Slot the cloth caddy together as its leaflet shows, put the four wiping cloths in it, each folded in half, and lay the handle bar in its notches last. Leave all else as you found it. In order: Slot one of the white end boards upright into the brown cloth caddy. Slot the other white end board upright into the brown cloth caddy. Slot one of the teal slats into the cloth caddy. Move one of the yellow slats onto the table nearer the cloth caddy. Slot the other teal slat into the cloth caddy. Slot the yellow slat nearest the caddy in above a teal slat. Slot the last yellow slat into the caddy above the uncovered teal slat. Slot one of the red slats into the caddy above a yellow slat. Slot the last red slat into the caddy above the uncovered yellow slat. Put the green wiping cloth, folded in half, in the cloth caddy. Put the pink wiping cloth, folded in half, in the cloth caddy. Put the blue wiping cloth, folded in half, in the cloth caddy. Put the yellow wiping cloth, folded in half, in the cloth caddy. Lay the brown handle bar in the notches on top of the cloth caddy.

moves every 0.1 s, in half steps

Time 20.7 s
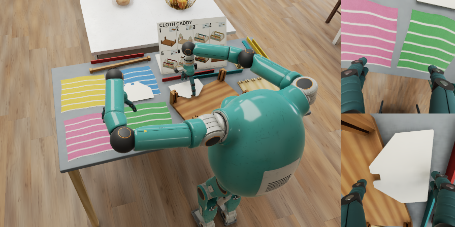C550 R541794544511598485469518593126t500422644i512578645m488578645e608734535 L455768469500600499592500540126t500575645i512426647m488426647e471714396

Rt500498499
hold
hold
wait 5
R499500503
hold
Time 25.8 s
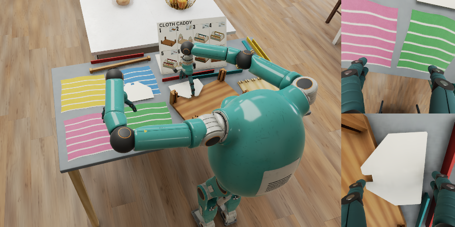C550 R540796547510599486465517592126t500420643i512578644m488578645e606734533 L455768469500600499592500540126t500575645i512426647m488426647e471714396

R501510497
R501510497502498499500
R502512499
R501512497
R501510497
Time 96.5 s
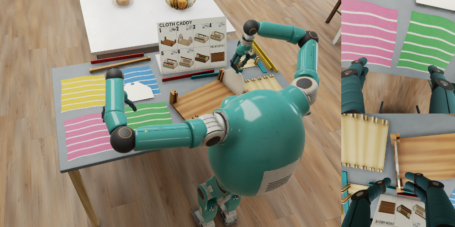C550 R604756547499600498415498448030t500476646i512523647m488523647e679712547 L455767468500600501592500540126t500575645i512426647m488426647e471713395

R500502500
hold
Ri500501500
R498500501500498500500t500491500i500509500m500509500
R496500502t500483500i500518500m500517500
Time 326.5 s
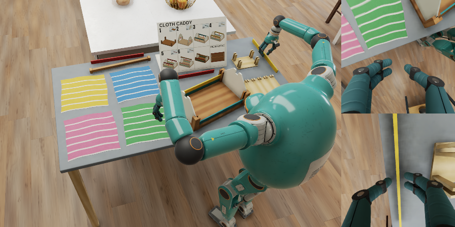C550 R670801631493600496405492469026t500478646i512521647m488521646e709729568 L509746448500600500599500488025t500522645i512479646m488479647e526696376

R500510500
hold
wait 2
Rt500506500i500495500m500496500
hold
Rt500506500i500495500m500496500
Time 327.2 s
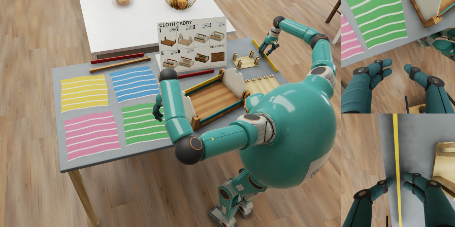C550 R670802631493600496405492469019t500482646i512518647m488518646e709730568 L509746448500600500599500488025t500522645i512479646m488479647e526696376

Rt500506500i500495500m500495500
Rt500506500i500495500
Rt500506500i500495500m500495500
Rt500506500i500495500m500495500
Rt500506500i500495500m500495500
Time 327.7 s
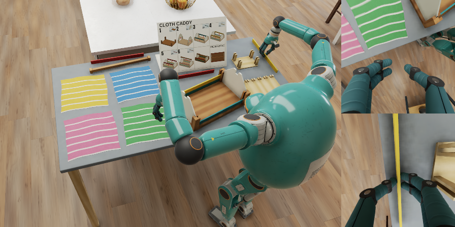C550 R670802631493600496405492469005t500489646i512512647m488513646e709730568 L509746448500600500599500488025t500522645i512479646m488479647e526696376

Rt500501499i500499500m500495500
Rt500506497i500496498m500497499
R500502500t500515493i500489495m500491496
Rt500523488i500483492m500485492
Rt500523486i500482491m500483491
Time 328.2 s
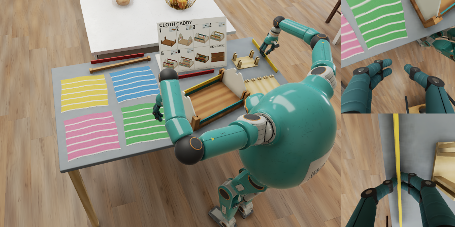C550 R670802631493600496405492470001t500492646i512510647m488510647e709730568 L509746448500600500599500488025t500522645i512479646m488479647e526696376

Rt500523487i500481491
Rt500522487
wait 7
R500498500
R500494500
R500484500
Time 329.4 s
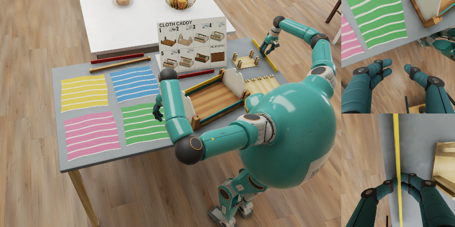C550 R670801631493600496405492469000t500493645i512510646m488510646e709730568 L509746448500600500599500488025t500522645i512479646m488479647e526696376

R500474500
R500464500
R500458500
R498454496
R500450489
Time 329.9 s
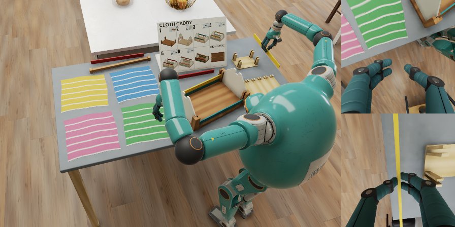C550 R670792630493600496405492470000t500493645i512510646m488510646e711725568 L509746448500600500599500488025t500522645i512479646m488479647e526696376

R499442478
R499438468
R499436461500502500500
R496438456498506501500
R486450447498514501500e531462480
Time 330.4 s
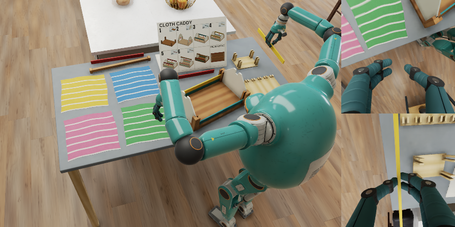C550 R669774620493600496404492473000t500493645i512510646m488510646e719716564 L509746448500600500599500488025t500522645i512479646m488479647e526696376

R476460440500524500500
R471468434498530501500
R468472431498534501500
R465474428498536501500
R463474429498536501500
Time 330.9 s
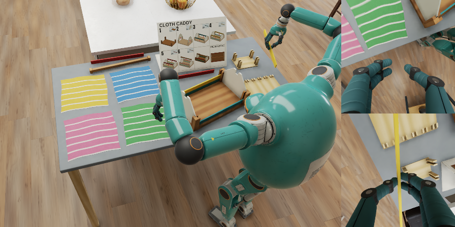C550 R661765602493600499400493502000t500493645i512510646m488510646e726709559 L509746448500600500599500488025t500522645i512479646m488479647e526696376

R463474429498536501500
R465474430499536498500
R465476430499536498500
R465476428498536501500
R461478430498532501500
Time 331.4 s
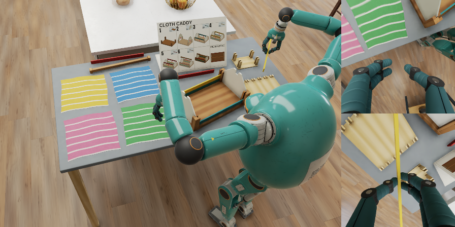C550 R651758582493600502407493535000t500493645i512510646m488510646e727706557 L509746448500600500599500488025t500522645i512479646m488479647e526696376

R458484429498530501500
R454492428498526501500
R452496429498522501500e465498520
R451498427498520501500
R455498432500518500500t500521488m500482491
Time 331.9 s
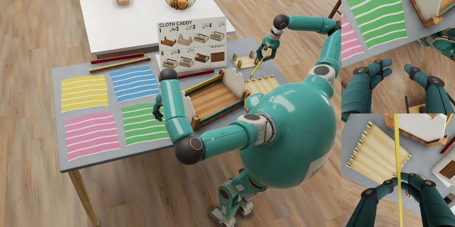C550 R639756562494600503417493555000t500493645i512510646m488510646e719705562 L509746448500600500599500488025t500522645i512479646m488479647e526696376

R472500460
R490500487498504501500
hold
hold
hold
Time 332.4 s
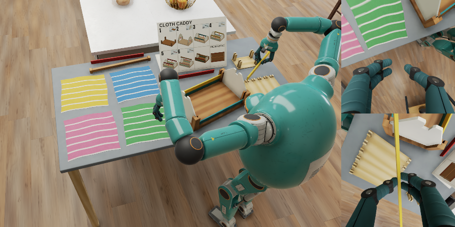C550 R637756558494600503419493558000t500493645i512510646m488510646e715706564 L509746448500600500599500488025t500522645i512479646m488479647e526696376

hold
hold
R500502500
hold
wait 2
R478498470500508500500
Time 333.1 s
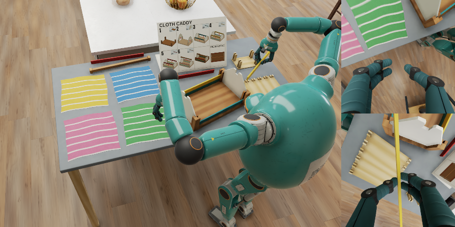C550 R637756558494600503419493558000t500493645i512510646m488510646e715706564 L509746448500600500599500488025t500522645i512479646m488479647e526696376

R459496439500516500500
R449496426502518499500
R450496426501518497500
R450498426499520498500
R451498427498520501500e409488511
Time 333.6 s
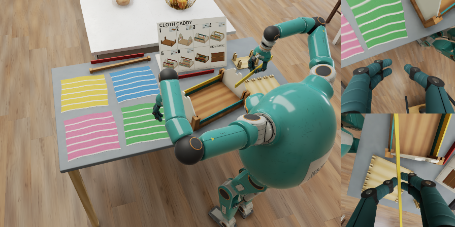C550 R624755539495600505429494570000t500493645i512510646m488510646e693707570 L509746448500600500599500488025t500522645i512479646m488479647e526696376

R451498427498520501500
R451498427500518500500
R450500430500518500500
R448504435500516500500
R447510447498510501500
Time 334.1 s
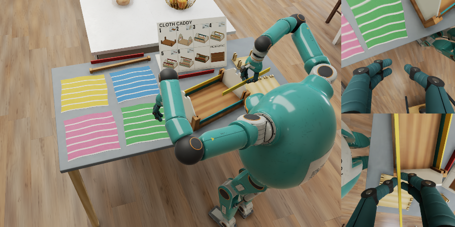C550 R609756518497600506443493582000t500493645i512510646m488510646e666703569 L509746448500600500599500488025t500522645i512479646m488479647e526696376

R446514456
R446518460500502500500
R443518464
R444520466
R446520465
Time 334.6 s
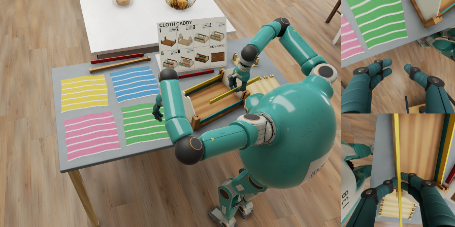C550 R596760508497600505444494583000t500493645i512510646m488510646e646705562 L509746448500600500599500488025t500522645i512479646m488479647e526696376

R451522467
R458522473
R470524480
R480526489
R489528494
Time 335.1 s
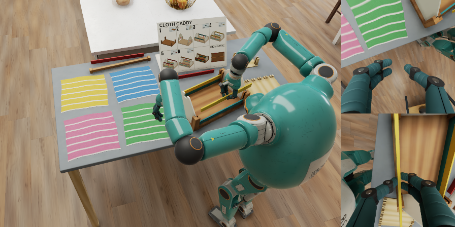C550 R585767501497600505444494583000t500493645i512510646m488510646e635709556 L509746448500600500599500488025t500522645i512479646m488479647e526696376

R491528495
R491524495499500503500
R492520497
R497512497
hold
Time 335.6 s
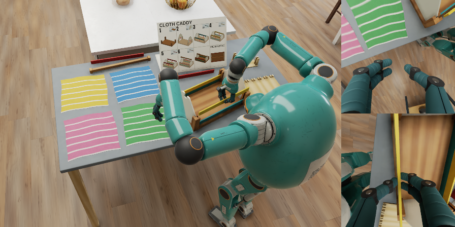C550 R583773500496600505444494583000t500493645i512510646m488510646e633712556 L509746448500600500599500488025t500522645i512479646m488479647e526696376

hold
R500500500
hold
hold
hold
hold
R502498499t500520489i500480490m500481491
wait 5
R500502500502500499500
R498506501503500501500
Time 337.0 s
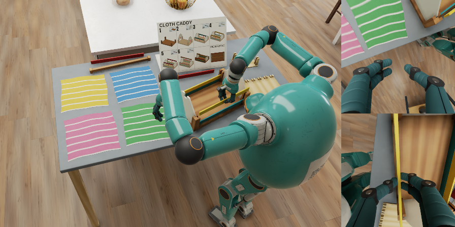C550 R584773500496600505444493583000t500493645i512510646m488510646e633712556 L509746448500600500599500488025t500522645i512479646m488479647e526696376

R496508502
R498510501503500501500
R498510501503500503500
R497510503503500503500
R497508503
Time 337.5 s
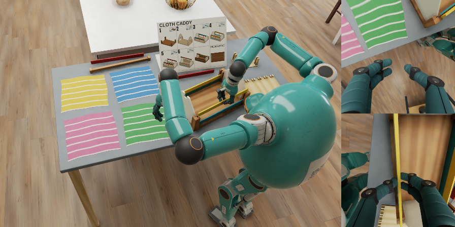C550 R583775500494599508444490582000t500493645i512510646m488510646e633713555 L509746448500600500599500488025t500522645i512479646m488479647e526696376

R498506501503500501500
hold
R500502500501500502500
hold
hold
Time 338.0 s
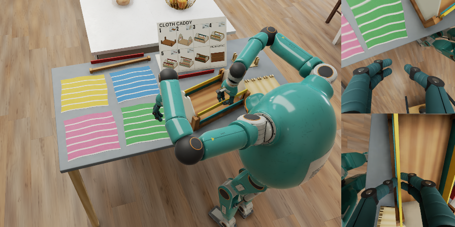C550 R583776501493599509444488582000t500493645i512510646m488510646e633713555 L509746448500600500599500488025t500522645i512479646m488479647e526696376

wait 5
R501500502
R499502503498502501500
hold
R500500500
hold
hold
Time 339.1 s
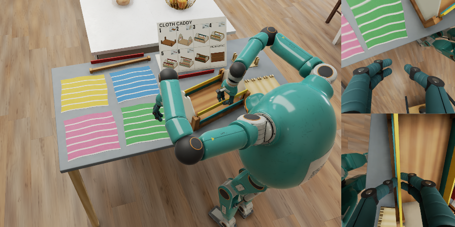C550 R583777501493599508445489583000t500493645i512510646m488510646e633714556 L509746448500600500599500488025t500522645i512479646m488479647e526696376

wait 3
R500500500499498498500
hold
hold
R499500498502500499500
hold
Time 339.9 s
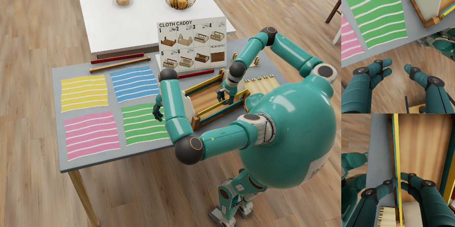C550 R583777501494599509444489582000t500493645i512510646m488510646e633714555 L509746448500600500599500488025t500522645i512479646m488479647e526696376

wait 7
R499500503
hold
R500500500
hold
hold
hold
hold
hold
R500502500
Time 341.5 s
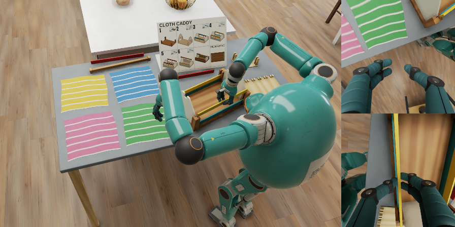C550 R582777501494599509444489582000t500493645i512510646m488510646e632714555 L509746448500600500599500488025t500522645i512479646m488479647e526696376

hold
hold
hold
R502502499
hold
R500504500
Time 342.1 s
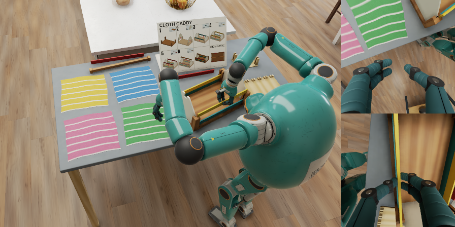C550 R583777501494599509444489582000t500493645i512510646m488510646e632714555 L509746448500600500599500488025t500522645i512479646m488479647e526696376

R500504500
R500506500
R500506500
hold
R500502500
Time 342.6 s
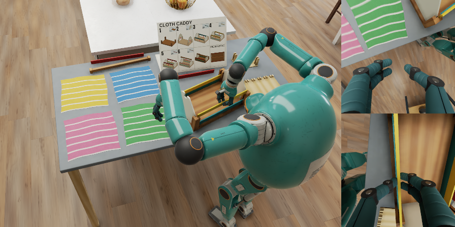C550 R582778501494599509444489582000t500493645i512510646m488509646e632715555 L509746448500600500599500488025t500522645i512479646m488479647e526696376

R500502500
hold
hold
R500502500
R500504500
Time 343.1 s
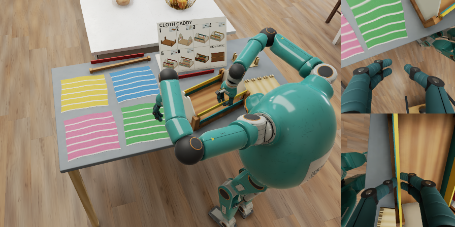C550 R582779501494599509444489582000t500492645i512509646m488509646e632715555 L509746448500600500599500488025t500522645i512479646m488479647e526696376

R500508500
R500510500
R500510500e502498499
R500510500
R500510500
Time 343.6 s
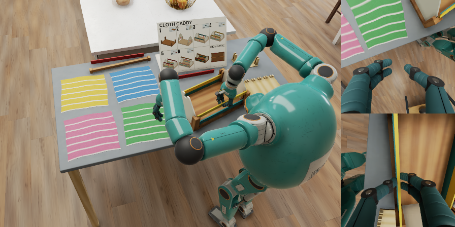C550 R582781501494599509444489582000t500492645i512509646m488509646e632715555 L509746448500600500599500488025t500522645i512479646m488479647e526696376

R500514500
R500514500
R502514499
R502518499
R500494500t500520490i500481491m500481490
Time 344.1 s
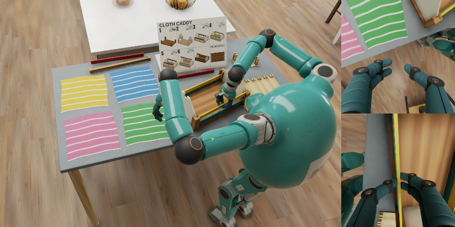C550 R582783501494599509444489582000t500492645i512509646m488509646e632717555 L509747448500600500599500488025t500522645i512479646m488479647e526696376

R500480500
hold
hold
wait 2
R501494497
hold
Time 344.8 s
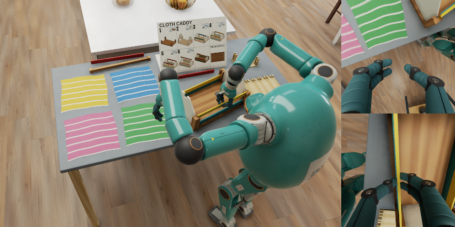C550 R582781501494599509444489582000t500492646i512509646m488509646e632715555 L509746448500600500599500488025t500522645i512479646m488479647e526696376

hold
R500498500497500499500
hold
R500498500497500499500
R500498500497500497500
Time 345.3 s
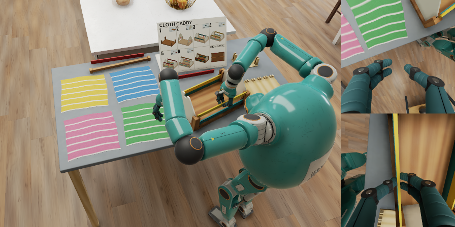C550 R582781501494600507444491583000t500492646i512509646m488509646e633716556 L509746448500600500599500488025t500522645i512479646m488479647e526696376

R500498500497500497500
R502500499497500497500
R502504499
R502506499
R502510499
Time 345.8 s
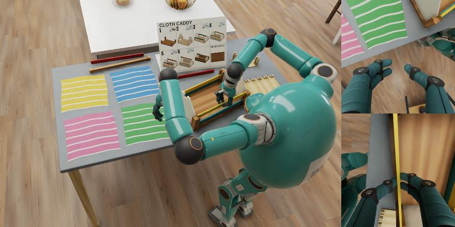C550 R582781501496600505444494583000t500492646i512509646m488509646e633716556 L509746448500600500599500488025t500522645i512479646m488479647e526696376

R502512499
R501514497
R501514497
R502514499
R502512499
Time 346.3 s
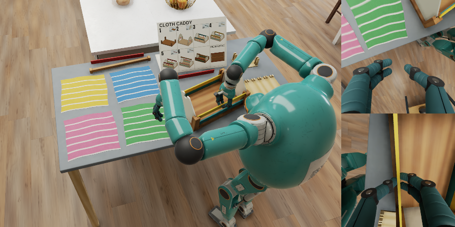C550 R582783501496600505444494583000t500492646i512509646m488509646e633718556 L509746448500600500599500488025t500522645i512479646m488479647e526696376

R502512499t500521488
hold
R501508497
hold
hold
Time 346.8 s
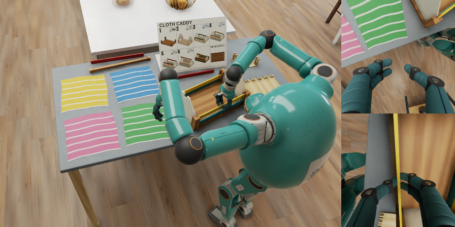C550 R582785501496600505444494583000t500492646i512509646m488509646e633719556 L509746448500600500599500488025t500522645i512479646m488479647e526696376

hold
R502504499
R502506499
R502510499
R502514499
R502514499
R502514499
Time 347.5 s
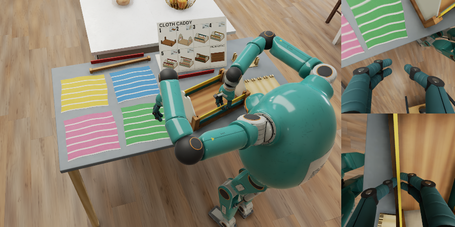C550 R582787501496600505444494583000t500492646i512509646m488509646e633720556 L509746448500600500599500488025t500522645i512479646m488479647e526696376

R502516499
R502516499
R502516499
R502514499
R502514499
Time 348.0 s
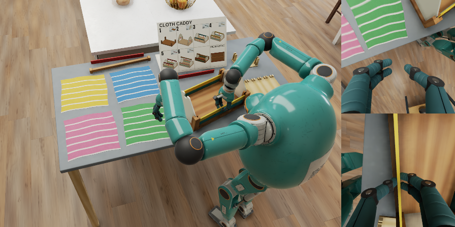C550 R582789501496600505444494583000t500492645i512509646m488509646e633722556 L509746448500600500599500488025t500522645i512479646m488479647e526696376

R502512499
R502512499
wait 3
R502508499
R502510499
hold
hold
R502512499
hold
R502510499
R502510499499500498500
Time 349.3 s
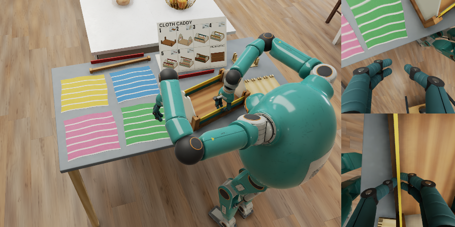C550 R582790501496600505444494583000t500492645i512509646m488509646e633723556 L509746448500600500599500488025t500522645i512479646m488479647e526696376

hold
hold
hold
R502512499
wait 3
R500500500t500513494i500489495m500489495 L501488497503500501500
R502502499t500502499i500498499m500498499
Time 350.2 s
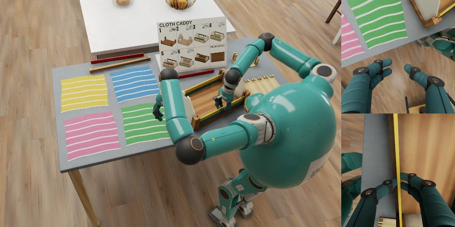C550 R582790501496600504444495583001t500492646i512510646m488510646e633723556 L509745448499600501599501488025t500522645i512479646m488479647e526696375

Rt500499500i500501500m500501500
Rt500498500i500502500m500502500
Rt500497500i500503500m500503500
R501502502t500492500i500505500m500506500
Rt500488500i500510500m500511500
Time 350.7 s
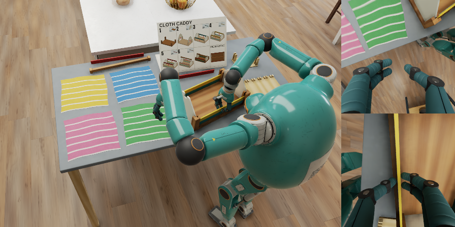C550 R583791501496600504444494583009t500488646i512514646m488514646e633723556 L509745448499600501599501488025t500522645i512479646m488479647e527696375

Ri500507500m500508500
Rm500504501
hold
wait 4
R501502497
hold
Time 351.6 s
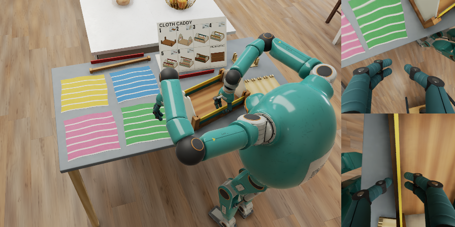C550 R583791501496600504444494583026t500478646i512521646m488521647e633723556 L509745448499600501599501488025t500522645i512479646m488479647e527696375

hold
R500500500
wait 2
R500498500
R500490500
R498480501
R498472501
R500464500
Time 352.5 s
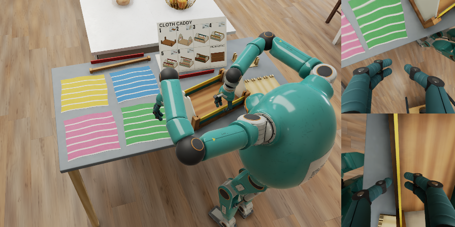C550 R583787501496600504444494583026t500478646i512521646m488521647e633720556 L509745448499600501599501488025t500522645i512479646m488479647e527696375

R500458500
R502454504498500501500
R503446507
R509436511497500497500
R514428513496502495500
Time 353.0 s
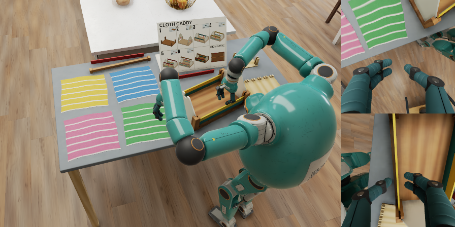C550 R584772502497600503444496583026t500478646i512521646m488521647e636713557 L509745448499600501599501488025t500522645i512479646m488479647e527696375

R516424517496502495500
R521426519496500495500
R530432524496502495500
R548446531497502497500
R568466541
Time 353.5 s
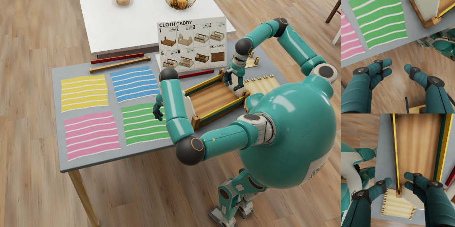C550 R592753509500600499445501584026t500478646i512521646m488521647e645704562 L509745448499600501599501488025t500522645i512479646m488479647e527696375

R582480548
R589486551499500498500
R591488550
R591488550
R592486552499502498500
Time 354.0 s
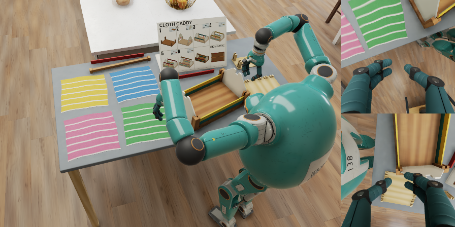C550 R613749522500600499446501584026t500478646i512521646m488521647e674703570 L509745448499600501599501488025t500522645i512479646m488479647e527696375

R592486552
R591488550
R591488550
R591488550
R592488552
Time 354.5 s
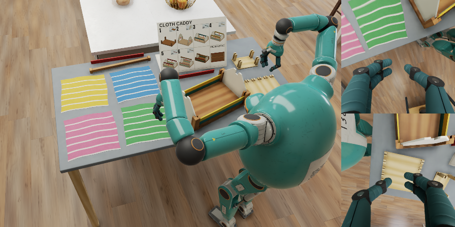C550 R641745538500600498446502584026t500478646i512521646m488521647e709702565 L509745448499600501599501488025t500522645i512479646m488479647e527696375

R583488547
R569488540502502499500
R547492528
R524496516
R509500507
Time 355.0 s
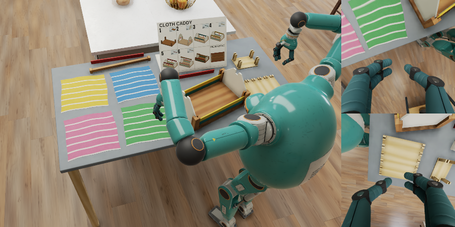C550 R657743547500600499447501585026t500478646i512521646m488521647e730698552 L509745448499600501599501488025t500522645i512479646m488479647e527696375

hold
hold
hold
hold
R498500501
R495498504
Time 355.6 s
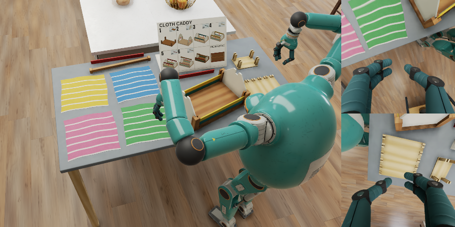C550 R657743548501600499447501585026t500478646i512521646m488521647e731698552 L509745448499600501599501488025t500522645i512479646m488479647e527696375

hold
hold
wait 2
B499502497
B498504492
B496507486
